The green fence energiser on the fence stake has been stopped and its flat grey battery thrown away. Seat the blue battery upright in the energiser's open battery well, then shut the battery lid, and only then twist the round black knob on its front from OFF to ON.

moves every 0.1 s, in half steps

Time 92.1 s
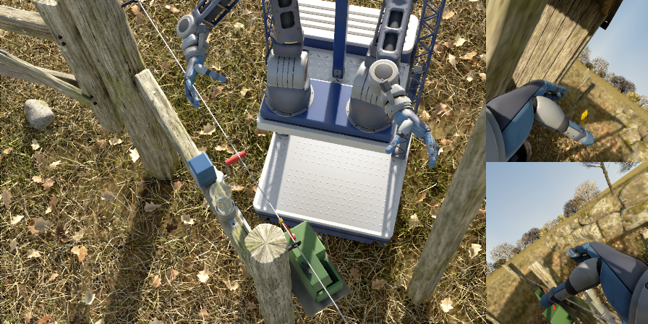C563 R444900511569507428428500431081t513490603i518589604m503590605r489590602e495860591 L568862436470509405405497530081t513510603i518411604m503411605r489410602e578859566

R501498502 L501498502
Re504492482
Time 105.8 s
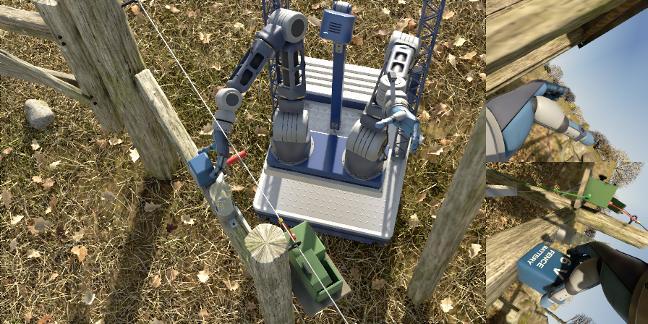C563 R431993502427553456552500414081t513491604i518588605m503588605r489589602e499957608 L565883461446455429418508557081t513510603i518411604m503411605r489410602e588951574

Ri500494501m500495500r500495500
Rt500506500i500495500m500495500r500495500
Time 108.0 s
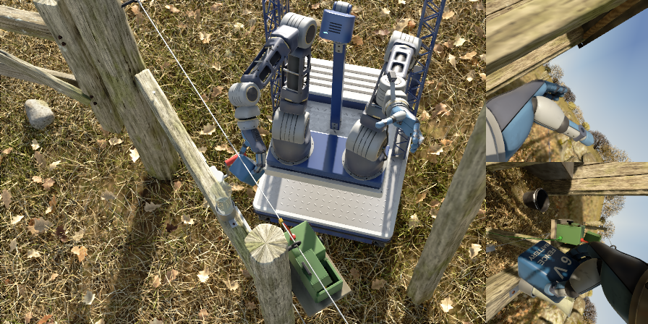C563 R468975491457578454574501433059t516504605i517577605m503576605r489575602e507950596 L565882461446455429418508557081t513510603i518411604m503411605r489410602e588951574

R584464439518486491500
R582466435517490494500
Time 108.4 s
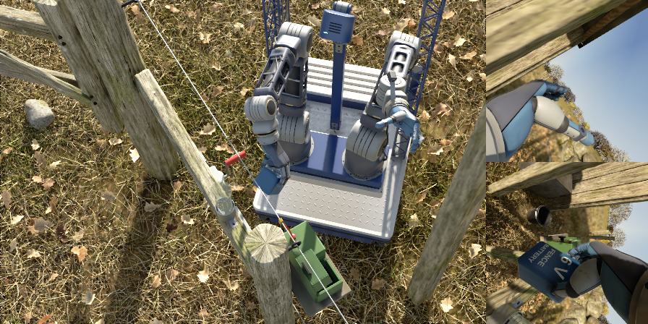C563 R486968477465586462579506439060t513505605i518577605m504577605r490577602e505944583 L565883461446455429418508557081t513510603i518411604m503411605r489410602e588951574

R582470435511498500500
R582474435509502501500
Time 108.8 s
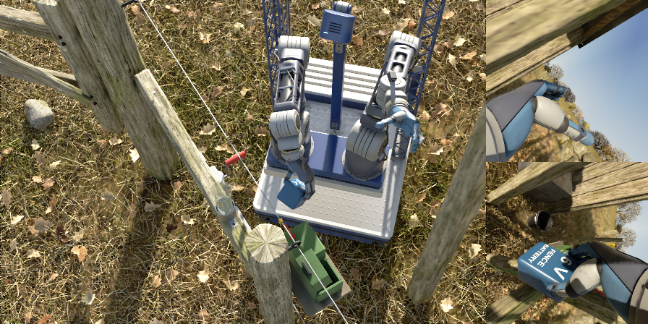C563 R504963462464588469579511439060t513505605i518577605m504577605r490577602e503941568 L565883461446455429418508557081t513510603i518411604m503411605r489410602e588951574

R583484432497508508500
R583492432491512510500
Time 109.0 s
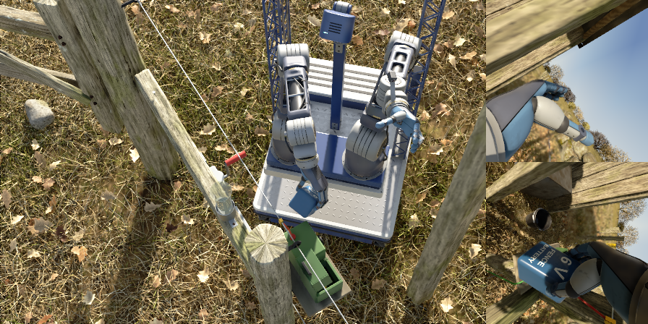C563 R512962455460587470577513437060t513505605i518577605m504577605r490577602e502940560 L565883461446455429418508557081t513510603i518411604m503411605r489410602e588951574

R584498434483516513500
R579506436478516517500
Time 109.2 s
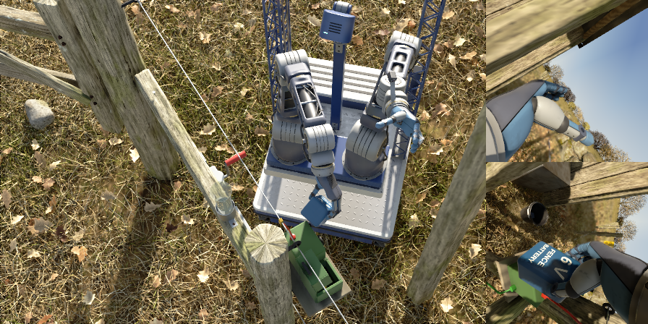C563 R521962447455583468572513432060t513505605i518577605m504577605r490577602e502940553 L565883461446455429418508557081t513510603i518411604m503411605r489410602e588951574

R571512439475516518500
R560518443473516519500
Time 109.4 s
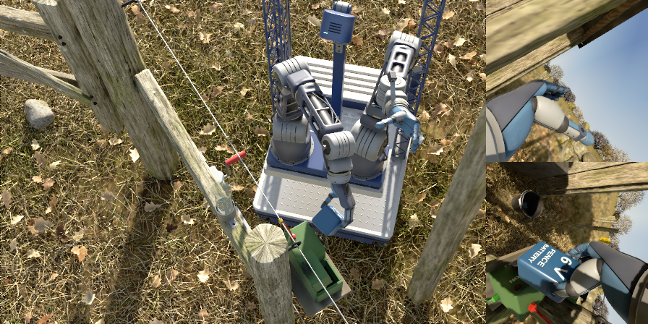C563 R529964440447577465567512427060t513505605i518577605m504577605r490577602e502941546 L565883461446455429418508557081t513510603i518411604m503411605r489410602e588951574

R549520449471516519500
R542522452472516521500
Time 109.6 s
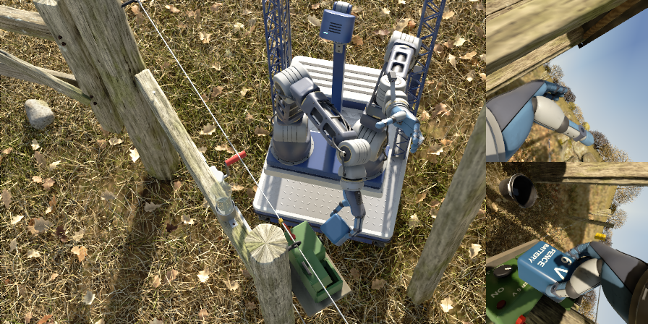C563 R534966434440570461562509422060t513505605i518577605m504577605r490577602e502942540 L565883461446455429418508557081t513510603i518411604m503411605r489410602e588951574

R538522454472514523500
R532522456474512521500
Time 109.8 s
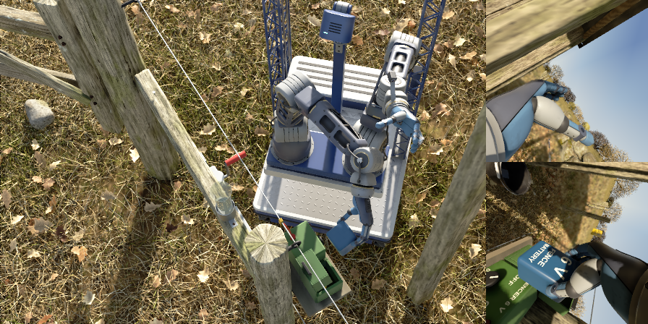C563 R538969429432561458557506418059t513505605i518577605m504577605r490577602e504943533 L565883461446455429418508557081t513510603i518411604m503411605r489410602e588951574

R528520460477512519500
R521514471482510515500
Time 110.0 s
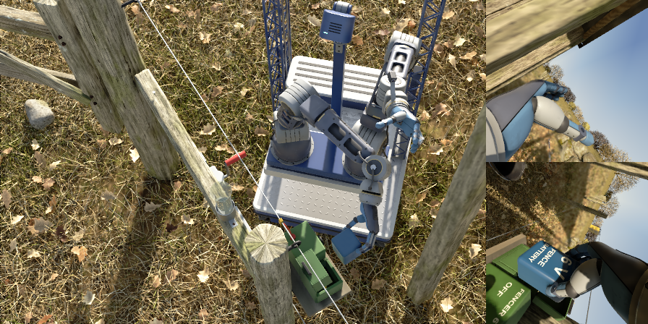C563 R541972424427552456553503415059t513505605i518577605m504577605r490577602e507945527 L565883461446455429418508557081t513510603i518411604m503411605r489410602e588951574

R514506482485506512500
R508500493
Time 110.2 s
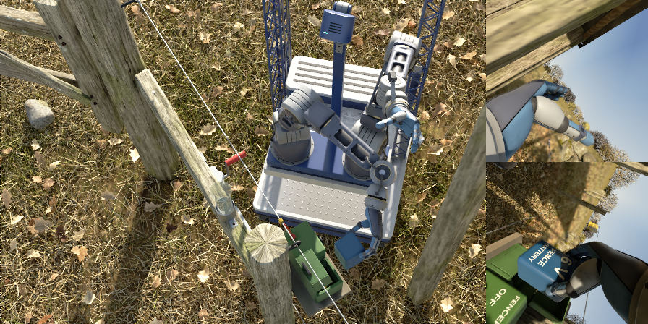C563 R543973422424547456550500414060t513505605i518577605m504577605r490577602e509947524 L565883461446455429418508557081t513510603i518411604m503411605r489410602e588951574

hold
R498496501
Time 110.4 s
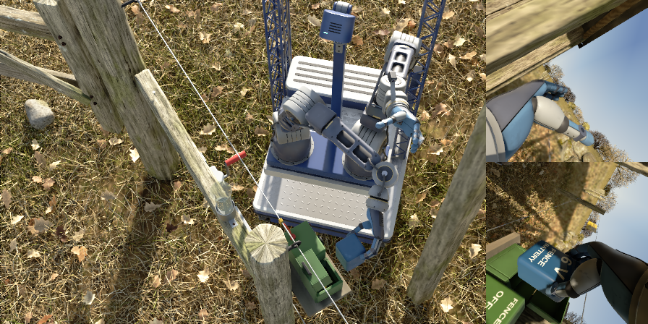C563 R543973421423546455550500414060t513505605i518577605m504577605r490577602e509947523 L565883461446455429418508557081t513510603i518411604m503411605r489410602e588951574

hold
hold
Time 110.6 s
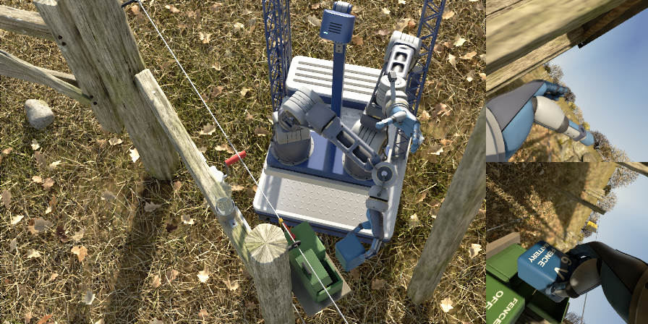C563 R543973421423546455550500414060t513505605i518577605m504577605r490577602e509947523 L565883461446455429418508557081t513510603i518411604m503411605r489410602e588951574

R501496504499500503500
R496496500
